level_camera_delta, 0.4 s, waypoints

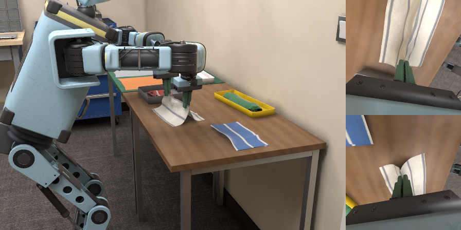R 49 527 1595, -6 99 11, -90 -1 -44, 2. L -32 527 1769, 6 99 -12, -90 0 -43, 2. Base. Camera 1381, 0 34 94, 100 1 0

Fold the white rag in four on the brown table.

R520460500501505501499 L530460510499506499501 B500499500
